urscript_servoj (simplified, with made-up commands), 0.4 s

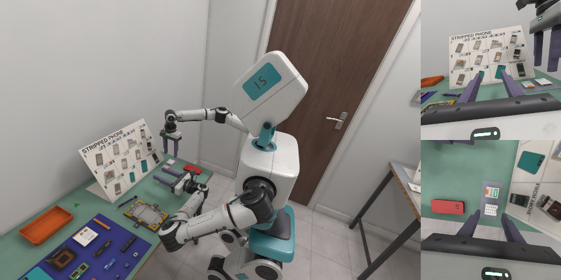R joints 95 22 -96 58 -84 88 -48, 600 -179 78, 0 1 -100, 99 -11 0, 62. L joints 57 23 -101 109 -38 -86 -80, 552 23 91, 99 -11 0, -11 -99 0, 60. Torso joints 276. Base. Camera 89 710 807, 24 -82 -51, -94 -33 9
right: servoj([1.6529, 0.3835, -1.6800, 1.0092, -1.4611, 1.5404, -0.8388])
right: rq_move(131)
left: servoj([0.9927, 0.4049, -1.7546, 1.9083, -0.6605, -1.5048, -1.3941])
left: rq_move(136)
set_torso([0.276])
set_base([0.000, 0.000, 0.0000])

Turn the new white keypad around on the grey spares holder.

right: servoj([1.5919, 0.3880, -1.6971, 1.0200, -1.4892, 1.4776, -0.8234])
set_base([0.000, 0.000, 0.0002])
